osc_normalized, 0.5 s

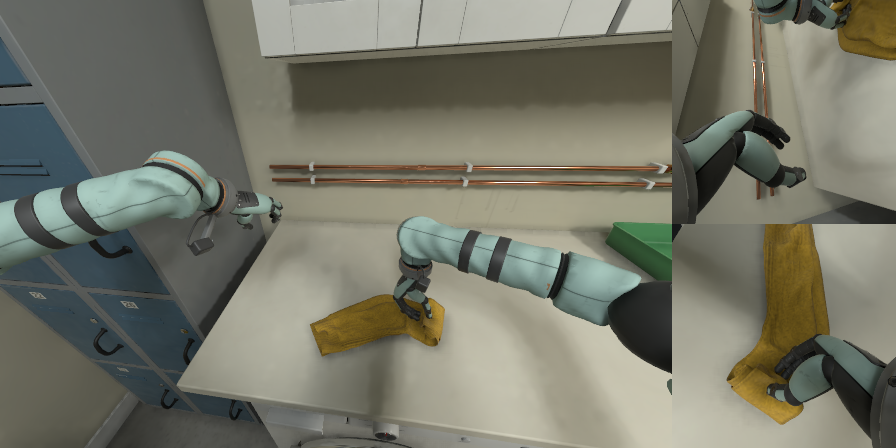R 514 -65 26, -19 -62 -76, 22 73 -65, 16, tips 12 24 104, 18 53 105, 3 53 105. L 524 297 225, 47 34 -81, -67 74 -8, 39, tips 12 -13 105, 18 -65 105, 3 -65 106. Base. Head 15 24. Camera 167 24 481, 81 23 -54, 25 -97 -4

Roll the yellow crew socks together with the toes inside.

[0.005, 0.035, -0.003, 0.502, -0.136, 0.003, 0.37, 0.003, -0.026, 0.000, 0.000, 0.026, 0.005, 0.000, 0.013, -0.001, 0.000, 0.000, 0.000, 0.000, 0.000, 0.000, 0.03, 0.000, 0.000, 0.000, 0.000, 0.000, 0.000, 0.000, 0.000, 0.000, 0.000, 0.000, 0.000, 0.000, 0.000]
